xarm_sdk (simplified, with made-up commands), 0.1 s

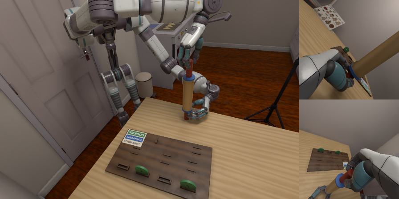R 702 130 401, -1 0 -100, 3 -100 0, 30, tips 21 33 153, 34 83 154, 8 84 154. L 701 137 69, -37 -92 -11, -93 37 0, 23, tips 21 -36 153, 29 -80 155, 5 -80 154. Base. Camera 1195 -381 773, -68 36 -64, 55 83 -11
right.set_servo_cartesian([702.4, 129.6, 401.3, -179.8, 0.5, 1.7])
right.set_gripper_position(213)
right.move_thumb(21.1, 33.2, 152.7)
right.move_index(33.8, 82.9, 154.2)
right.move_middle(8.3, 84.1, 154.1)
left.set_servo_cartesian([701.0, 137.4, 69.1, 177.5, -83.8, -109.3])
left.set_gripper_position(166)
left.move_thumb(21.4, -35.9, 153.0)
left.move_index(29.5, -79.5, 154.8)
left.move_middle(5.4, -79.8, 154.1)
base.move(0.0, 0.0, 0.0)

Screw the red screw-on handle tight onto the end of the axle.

right.set_servo_cartesian([702.9, 129.7, 400.9, -179.7, 0.5, 1.7])
right.set_gripper_position(231)
right.move_thumb(21.3, 31.5, 152.6)
right.move_index(33.8, 84.6, 154.2)
right.move_middle(8.2, 85.8, 154.1)
left.set_servo_cartesian([701.5, 137.3, 67.9, 176.3, -83.7, -108.1])
left.set_gripper_position(59)
left.move_thumb(23.9, -71.9, 139.0)
left.move_index(29.0, -56.0, 146.1)
left.move_middle(6.0, -66.7, 148.6)
base.move(-0.1, -0.1, 0.0)
